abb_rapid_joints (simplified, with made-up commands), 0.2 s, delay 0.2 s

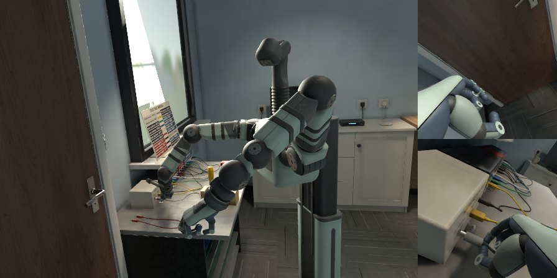R joints 96 21 22 66 63 -5 94, 525 -450 34, 38 -20 -90, -59 -80 -7, 0, tips 14 30 90, 16 45 92, 6 37 56, -8 35 49. L joints 169 34 -23 108 -7 -26 -39, 478 382 306, -3 -17 -99, -99 16 0, 13, tips 14 -21 91, 14 -58 92, 6 -37 62, -8 -34 56. Torso joints 734. Base. Camera 577 1074 739, -20 -95 -25, -97 23 -8
T_ROB_R: MoveAbsJ [96.4,20.6,21.9,66.4,62.7,-5.5,93.9], v10, fine, tool0;
T_ROB_R: g_MoveTo 0.0;
T_ROB_R: Set_thumb [14.4,30.2,90.2];
T_ROB_R: Set_index [16.2,44.7,91.8];
T_ROB_R: Set_middle [5.6,36.7,55.6];
T_ROB_R: Set_ring [-8.3,35.2,49.4];
T_ROB_L: MoveAbsJ [169.3,33.9,-22.8,107.5,-7.0,-25.6,-38.8], v10, fine, tool0;
T_ROB_L: g_MoveTo 13.5;
T_ROB_L: Set_thumb [14.2,-21.3,90.6];
T_ROB_L: Set_index [14.1,-57.6,91.6];
T_ROB_L: Set_middle [5.5,-37.0,62.4];
T_ROB_L: Set_ring [-8.1,-33.9,55.8];
Set_torso [733.5];
Set_base [0.0,0.0,0.0];

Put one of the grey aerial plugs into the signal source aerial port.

T_ROB_R: MoveAbsJ [95.6,20.1,21.6,63.9,62.3,-6.7,92.6], v50, fine, tool0;
T_ROB_R: Set_thumb [15.2,34.4,88.9];
T_ROB_R: Set_index [16.8,41.1,89.7];
T_ROB_R: Set_middle [5.6,36.6,55.7];
T_ROB_L: MoveAbsJ [169.1,33.9,-22.7,107.4,-7.0,-25.6,-38.7], v10, fine, tool0;
T_ROB_L: g_MoveTo 14.1;
T_ROB_L: Set_thumb [14.2,-21.2,90.6];
T_ROB_L: Set_index [14.0,-57.5,91.6];
T_ROB_L: Set_middle [5.5,-36.4,61.7];
T_ROB_L: Set_ring [-8.9,-33.9,56.3];
